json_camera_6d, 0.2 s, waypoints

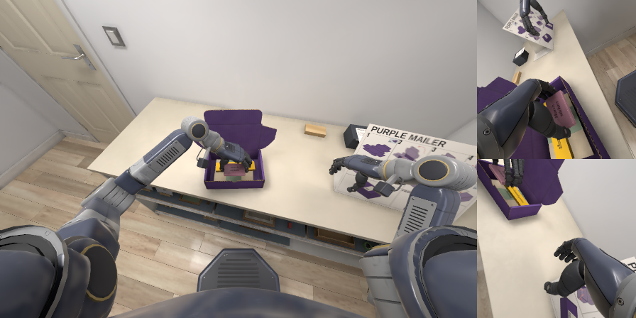R 357 72 549, 0 59 81, -42 -73 53, 60, tips 15 10 125, 21 85 126, 4 84 125, -12 85 122, -27 87 110. L -16 41 631, 0 59 81, -100 2 -1, 80, tips 15 0 125, 21 -95 126, 4 -95 125, -12 -95 121, -28 -93 108. Base. Head 0 54. Camera 651, 0 -59 -81
{"right": {"position": [0.357, 0.072, 0.549], "rotation": [-0.906, 0.346, -0.245, -0.424, -0.733, 0.532], "gripper": 0.060, "thumb": [0.015, 0.010, 0.125], "index": [0.021, 0.085, 0.126], "middle": [0.004, 0.084, 0.125], "ring": [-0.012, 0.085, 0.122], "little": [-0.027, 0.087, 0.110]}, "left": {"position": [-0.016, 0.041, 0.631], "rotation": [0.023, 0.808, -0.588, -1.000, 0.018, -0.013], "gripper": 0.080, "thumb": [0.015, 0.000, 0.125], "index": [0.021, -0.095, 0.126], "middle": [0.004, -0.095, 0.125], "ring": [-0.012, -0.095, 0.121], "little": [-0.028, -0.093, 0.108]}, "base": [0.000, 0.000, 0.000], "head": [0.000, 0.941]}

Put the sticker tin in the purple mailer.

{"right": {"position": [0.357, 0.072, 0.549], "rotation": [-0.906, 0.346, -0.245, -0.424, -0.733, 0.532], "gripper": 0.060, "thumb": [0.015, 0.009, 0.125], "index": [0.021, 0.085, 0.126], "middle": [0.004, 0.085, 0.125], "ring": [-0.012, 0.086, 0.122], "little": [-0.027, 0.086, 0.110]}, "left": {"position": [-0.016, 0.048, 0.647], "rotation": [0.024, 0.808, -0.589, -1.000, 0.019, -0.014], "gripper": 0.065, "thumb": [0.014, -0.020, 0.125], "index": [0.021, -0.084, 0.127], "middle": [0.004, -0.089, 0.125], "ring": [-0.011, -0.091, 0.122], "little": [-0.028, -0.093, 0.108]}, "base": [0.000, 0.000, 0.000], "head": [0.001, 0.939]}
